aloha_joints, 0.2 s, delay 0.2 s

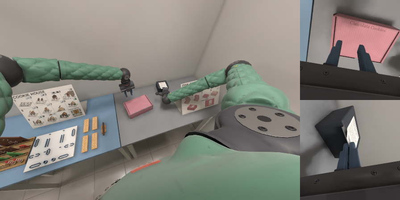R joints 65 64 -115 104 -22 -73 39, 729 -541 86, 85 -45 -29, 26 -13 96, 1. L joints 93 6 -118 89 93 -62 81, 726 -167 195, 0 0 -100, -2 -100 0, 35. Torso joints 925. Base. Head -29 50. Camera 131 -43 829, 55 -31 -77, -49 -87 0
[1.629, 0.112, -2.060, 1.562, 1.630, -1.085, 1.405, 0.32, 1.131, 1.122, -2.008, 1.816, -0.377, -1.269, 0.682, 0.01, 0.925, 0.000, 0.000, 0.000, -0.507, 0.874]

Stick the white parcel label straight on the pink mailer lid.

[1.629, 0.112, -2.059, 1.561, 1.630, -1.085, 1.405, 0.32, 1.138, 1.128, -2.003, 1.819, -0.362, -1.255, 0.675, 0.00, 0.924, 0.000, 0.000, 0.000, -0.507, 0.874]
